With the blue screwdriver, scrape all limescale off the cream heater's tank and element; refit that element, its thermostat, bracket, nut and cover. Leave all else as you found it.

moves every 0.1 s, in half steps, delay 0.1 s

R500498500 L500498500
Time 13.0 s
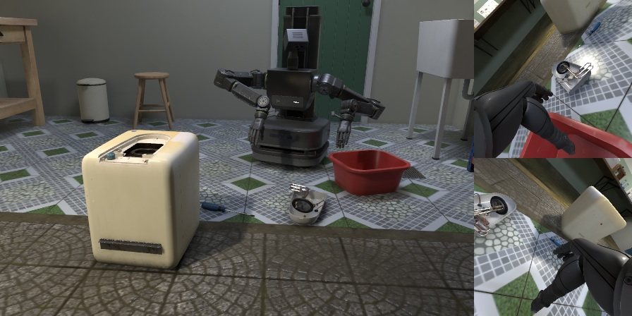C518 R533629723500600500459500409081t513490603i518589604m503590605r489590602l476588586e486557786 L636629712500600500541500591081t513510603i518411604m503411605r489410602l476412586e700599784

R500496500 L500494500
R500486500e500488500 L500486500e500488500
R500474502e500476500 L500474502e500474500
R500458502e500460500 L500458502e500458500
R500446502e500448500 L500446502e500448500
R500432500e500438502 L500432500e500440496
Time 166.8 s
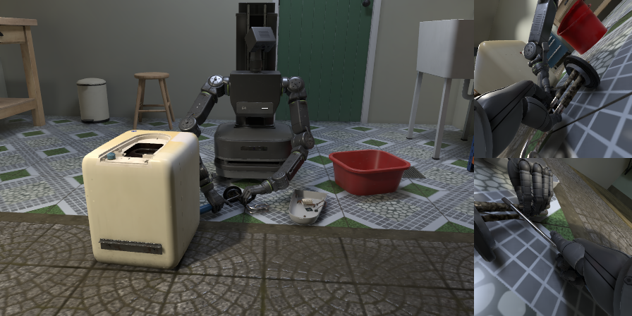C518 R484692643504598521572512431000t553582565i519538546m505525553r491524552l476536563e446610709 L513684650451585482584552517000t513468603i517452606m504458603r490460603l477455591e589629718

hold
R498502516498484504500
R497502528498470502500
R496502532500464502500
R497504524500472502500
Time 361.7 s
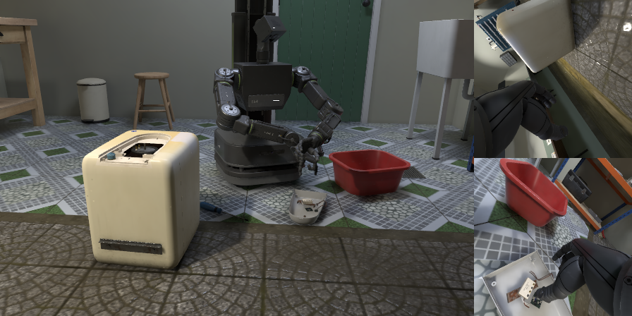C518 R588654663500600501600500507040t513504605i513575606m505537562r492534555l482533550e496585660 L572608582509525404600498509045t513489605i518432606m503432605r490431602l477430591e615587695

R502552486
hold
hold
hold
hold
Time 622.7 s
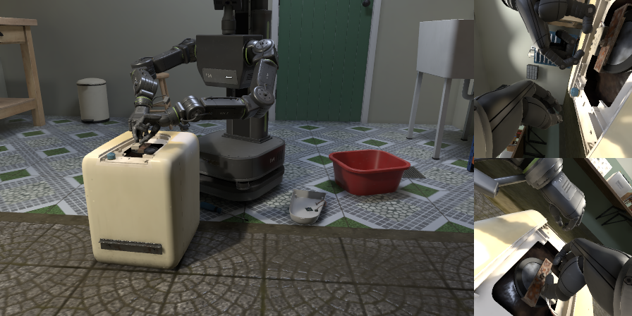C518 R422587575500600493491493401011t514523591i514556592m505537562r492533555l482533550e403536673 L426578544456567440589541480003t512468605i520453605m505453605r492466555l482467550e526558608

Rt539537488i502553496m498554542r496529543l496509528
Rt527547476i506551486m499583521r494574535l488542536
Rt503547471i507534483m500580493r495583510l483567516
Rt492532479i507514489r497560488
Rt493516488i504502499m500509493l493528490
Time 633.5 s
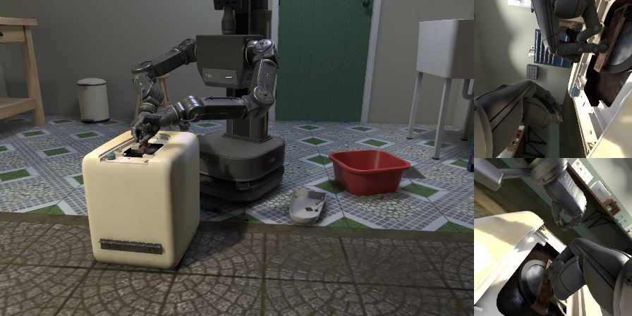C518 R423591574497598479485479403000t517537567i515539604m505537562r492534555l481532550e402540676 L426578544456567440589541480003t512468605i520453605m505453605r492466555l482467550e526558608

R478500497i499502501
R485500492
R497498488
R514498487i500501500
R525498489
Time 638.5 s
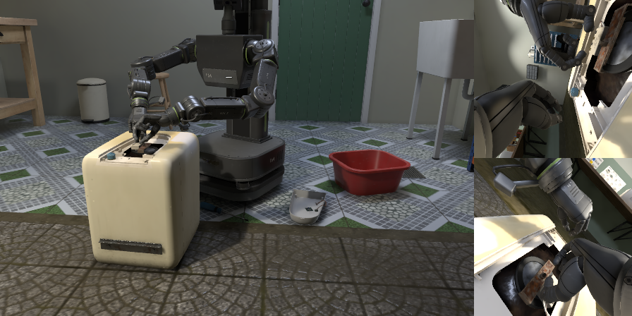C518 R422587575501600493511493401015t514520590i514557591m505537563r492534556l482533550e402535673 L426578544456567440589541480003t512468605i520453605m505453605r492466555l482467550e526558608

Rt501508498i502491497m500500499r500500499l500500499
Rt500501500i500499500m501500500
Rt500503499i500496499m500500499
R500506502t500498501i499504501m500500501
R500518502r500500501
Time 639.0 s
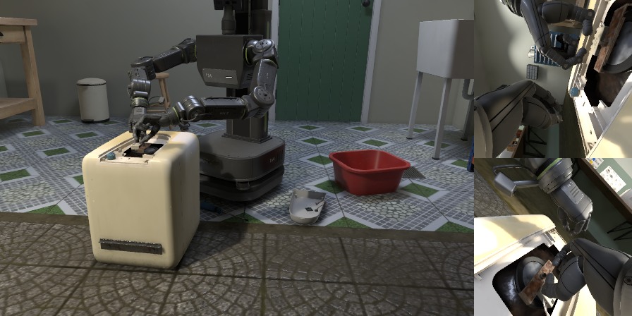C518 R422587575501600493511493401008t514524590i515553591m505537562r492534555l482533550e402535673 L426578544456567440589541480003t512468605i520453605m505453605r492466555l482467550e526558608

R500530502l500500501
R500532502
R500530502
R500524502
R500518502
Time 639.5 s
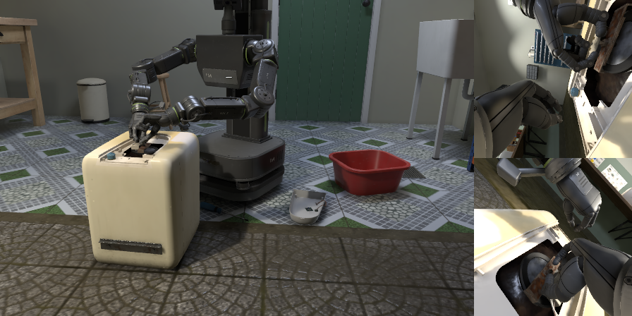C518 R422593575501600493511493401011t514523590i514556591m505537563r492534556l482533550e404537673 L426578544456567440589541480003t512468605i520453605m505453605r492466555l482467550e526558608

hold
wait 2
Rt499502501i500498501
Rt499504501i500496501
Ri501495500
Ri501495500
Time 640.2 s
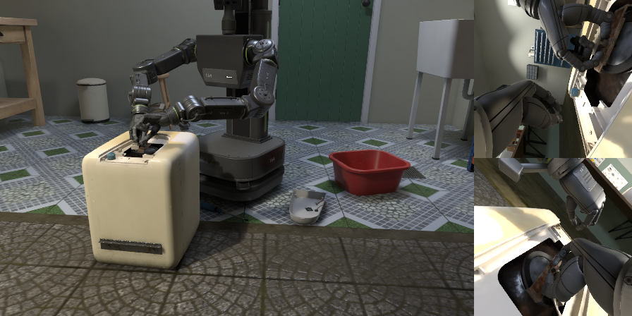C518 R422594575501600493511493401009t515524590i515554592m505537563r492534556l482533550e404538673 L426578544456567440589541480003t512468605i520453605m505453605r492466555l482467550e526558608

Ri501495500
Ri500495500
Rt499499500i500495500
Ri500495499
Rt500501500i501498499
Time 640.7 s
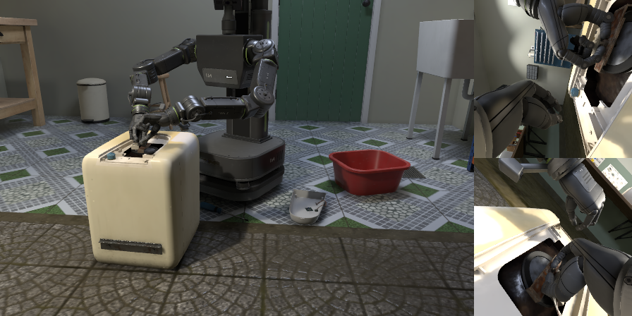C518 R422594575501600493511493401005t515524590i515547592m505537563r492534556l482533550e404538673 L426578544456567440589541480003t512468605i520453605m505453605r492466555l482467550e526558608

Rt500508498i501494496m500500498r500500498l500500498
Rt501514495i503489493m500500497
Rt501515493i503487491r500500497
Rt501513494m500500497l501500498
Rt501514493i503486491m500500497r500500498
Rr500500498l501500498
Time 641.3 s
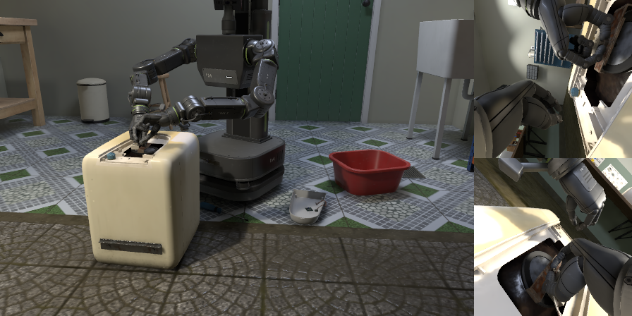C518 R422594575501600493511493401002t515527589i516546591m505537559r492534553l482533548e404538673 L426578544456567440589541480003t512468605i520453605m505453605r492466555l482467550e526558608

Rm500500497r500500498l500500498
hold
Rm500500497r500500498l500500498
hold
R500504502500502500500
R500504502500512500500m500501498r500501498l500501498
R500504502500524500500
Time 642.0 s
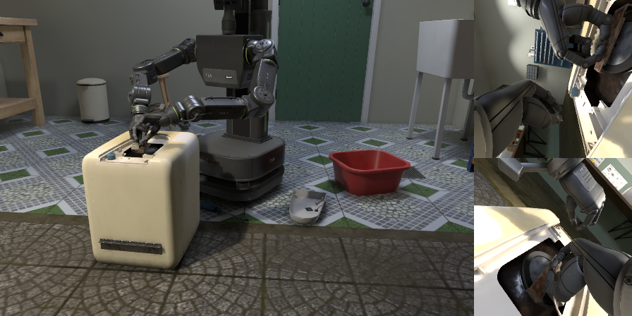C518 R422594575501600493511493401002t516527589i516546591m505537554r492533550l482533545e404538673 L426578544456567440589541480003t512468605i520453605m505453605r492466555l482467550e526558608

R498504504500534500500
R498504504500540500500e505498494
R498504504500542500500r499501499l500501499
R500504504500544500500
R500504504500544500500
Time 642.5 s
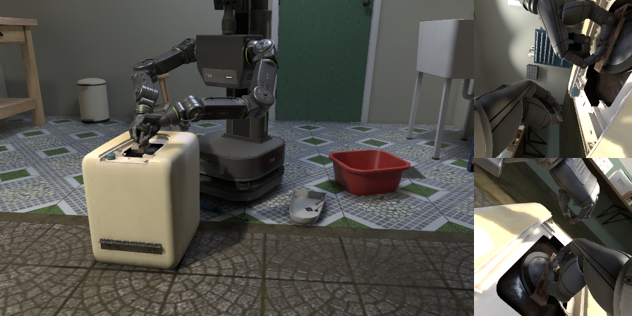C518 R422594575499600493488493401002t515527589i516546591m505538553r492535548l482535543e405538672 L427578544456567440589541480003t512468605i520453605m505453605r492466555l482467550e526558608

R500504504500544500500
R500504504500542500500
R500504504498542500500
R500506504500544500500
R500506504500542500500
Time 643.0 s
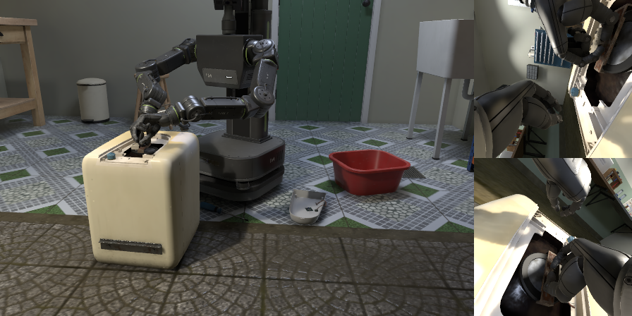C518 R422594575497600493462493408002t513527590i516546592m505538553r491535547l482535542e407538671 L427578544456567440589541480003t512468605i520453605m505453605r492466555l482467550e526558608

R500506504500534500500
hold
hold
hold
Rt506514493r500501500
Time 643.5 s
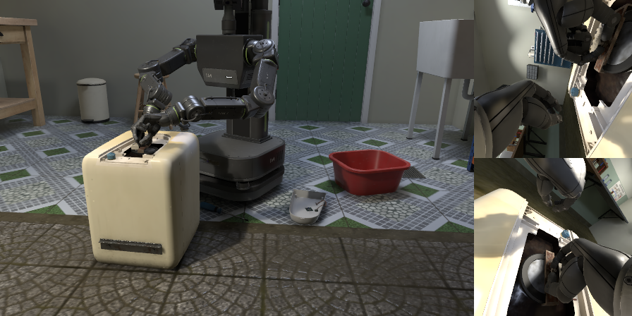C518 R422594575496600494447493416002t512527590i516546592m505538553r491535547l482535542e411539668 L427578544456567440589541480003t512468605i520453605m505453605r492466555l482467550e526558608

hold
Rt505511495i502488493
Rt502505498i501495497
Rt500499500i500501500r500499500
hold
R498504504t500497500i500502500
Rt500496501i500503501
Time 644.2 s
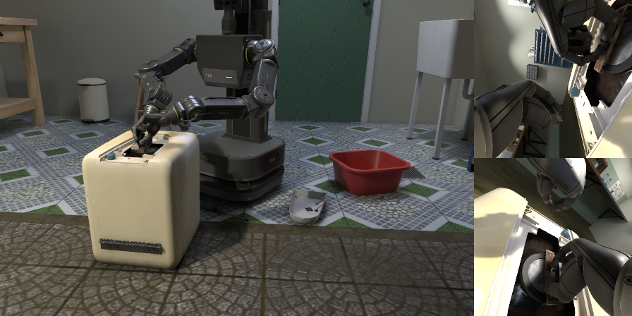C518 R422594575496600494446493416003t512527589i516547591m505538553r492535547l482535542e411539669 L426578544456567440589541480003t512468605i520453605m505453605r492466555l482467550e526558608

Rt500493501i499507501m500500501r500500501l500500501
Rt500492502i498510501m500499504r500500503l501498502
Rt501492503i498511502m500498506r500499503l500498504
Rt502493503i497509501m500499506r500499506l501498504
Rt502495503i498505501m500500506r500499506l500499506
Rt502498502i499499500
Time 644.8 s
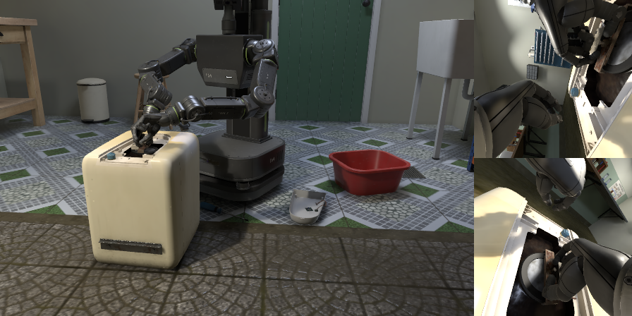C518 R422594575496600494446493416012t512522589i515556591m505536558r492534551l482533546e411539669 L426578544456567440589541480003t512468605i520453605m505453605r492466555l482467550e526558608

Rt502505500i501492498m500500501r500500501l500500501
R498502502t502510497i502487494m500500497r500500497l501500498e500494498
R498498502t503513496i503486493m500500497r500500497
R498492500t501499501i499505502m500500502r500500501l500500501
R500484502500498500500t501496502i498509505m500500502r500500502
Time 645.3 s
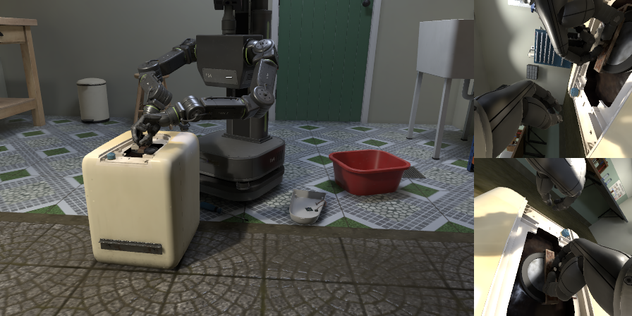C518 R422594575496600494446493416003t514527588i516548588m505536559r492534553l482533548e411538668 L426578544456567440589541480003t512468605i520453605m505453605r492466555l482467550e526558608

R500476502500486500500t501495503i498511505m500500503
R500472502500470500500i499504501r500500501
R500470500500458500500t500499501
R500470500498452500500i500498499
R500476500498450500500
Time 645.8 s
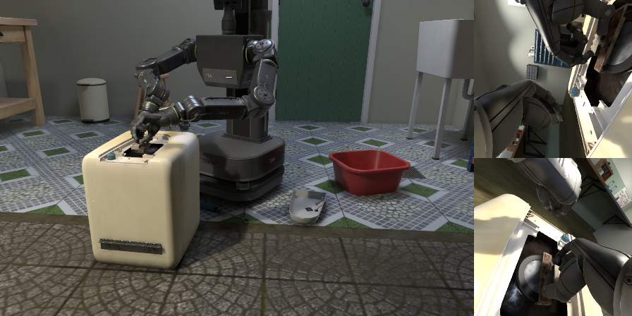C518 R422590575497600494456493410012t515523591i514557592m505536562r492534555l482533550e408536670 L426578544456567440589541480003t512468605i520453605m505453605r492466555l482467550e526558608

R500482500498450500500
R500490502500462500500
R500494502
hold
hold
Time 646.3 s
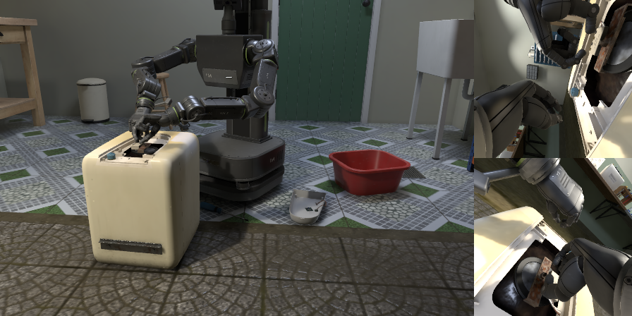C518 R422587575498600493483493402011t515523591i514556592m505536562r492534555l482533550e403535673 L426578544456567440589541480003t512468605i520453605m505453605r492466555l482467550e526558608

hold
hold
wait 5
R500512500500496500500
R500526500500494500500
R500534502500494500500
